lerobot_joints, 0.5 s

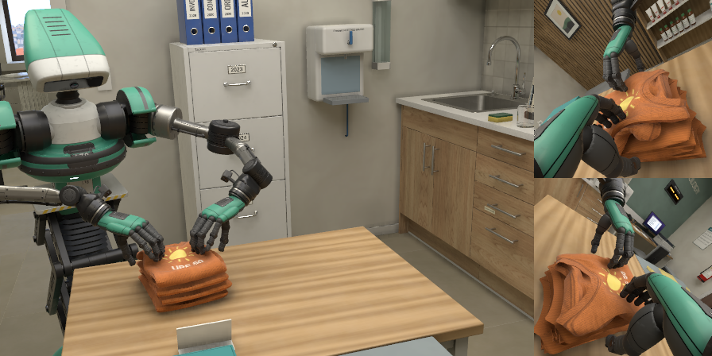R joints 86 37 -90 97 -121 32 -154, 578 21 98, 20 22 -96, 65 70 29, 63, tips 15 8 124, 21 85 125, 4 86 126, -13 86 122, -27 88 109. L joints 83 42 -79 60 132 -66 -77, 609 173 95, 4 -28 -96, -16 95 -28, 63, tips 15 -8 124, 21 -86 125, 4 -86 125, -13 -86 122, -27 -84 111. Torso joints 228. Base. Camera 1783 -343 641, -83 49 -28, 52 85 -4
{"right_j1.pos": 86.3, "right_j2.pos": 37.2, "right_j3.pos": -90.0, "right_j4.pos": 97.1, "right_j5.pos": -120.7, "right_j6.pos": 32.4, "right_j7.pos": -154.5, "right_grip.pos": 65, "right_thumb_x.pos": 15.1, "right_thumb_y.pos": 7.8, "right_thumb_z.pos": 124.0, "right_index_x.pos": 21.1, "right_index_y.pos": 85.4, "right_index_z.pos": 125.1, "right_middle_x.pos": 4.2, "right_middle_y.pos": 85.6, "right_middle_z.pos": 125.6, "right_ring_x.pos": -12.5, "right_ring_y.pos": 86.2, "right_ring_z.pos": 121.8, "right_little_x.pos": -27.3, "right_little_y.pos": 87.8, "right_little_z.pos": 109.1, "left_j1.pos": 82.6, "left_j2.pos": 42.4, "left_j3.pos": -78.7, "left_j4.pos": 60.2, "left_j5.pos": 131.5, "left_j6.pos": -65.9, "left_j7.pos": -77.0, "left_grip.pos": 66, "left_thumb_x.pos": 14.9, "left_thumb_y.pos": -7.5, "left_thumb_z.pos": 124.1, "left_index_x.pos": 21.1, "left_index_y.pos": -85.9, "left_index_z.pos": 125.2, "left_middle_x.pos": 4.0, "left_middle_y.pos": -85.7, "left_middle_z.pos": 124.9, "left_ring_x.pos": -12.6, "left_ring_y.pos": -85.8, "left_ring_z.pos": 121.6, "left_little_x.pos": -26.7, "left_little_y.pos": -83.6, "left_little_z.pos": 110.7, "t1.pos": 228.2, "forward.pos": 0.0, "left.pos": 0.0, "turn_left.pos": 0.0}

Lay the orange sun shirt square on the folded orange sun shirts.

{"right_j1.pos": 88.0, "right_j2.pos": 38.1, "right_j3.pos": -89.4, "right_j4.pos": 98.3, "right_j5.pos": -118.3, "right_j6.pos": 33.8, "right_j7.pos": -155.5, "right_grip.pos": 66, "right_thumb_x.pos": 15.2, "right_thumb_y.pos": 7.4, "right_thumb_z.pos": 124.0, "right_index_x.pos": 20.8, "right_index_y.pos": 85.9, "right_index_z.pos": 124.9, "right_middle_x.pos": 3.8, "right_middle_y.pos": 86.1, "right_middle_z.pos": 125.6, "right_ring_x.pos": -12.0, "right_ring_y.pos": 85.6, "right_ring_z.pos": 121.9, "right_little_x.pos": -27.9, "right_little_y.pos": 87.5, "right_little_z.pos": 109.3, "left_j1.pos": 84.0, "left_j2.pos": 43.1, "left_j3.pos": -78.0, "left_j4.pos": 60.8, "left_j5.pos": 131.1, "left_j6.pos": -67.3, "left_j7.pos": -75.5, "left_grip.pos": 66, "left_thumb_x.pos": 15.0, "left_thumb_y.pos": -7.2, "left_thumb_z.pos": 124.3, "left_index_x.pos": 20.8, "left_index_y.pos": -86.0, "left_index_z.pos": 125.3, "left_middle_x.pos": 4.2, "left_middle_y.pos": -86.1, "left_middle_z.pos": 124.7, "left_ring_x.pos": -12.6, "left_ring_y.pos": -86.0, "left_ring_z.pos": 121.7, "left_little_x.pos": -26.8, "left_little_y.pos": -84.1, "left_little_z.pos": 109.6, "t1.pos": 228.2, "forward.pos": 0.0, "left.pos": -0.1, "turn_left.pos": 0.0}
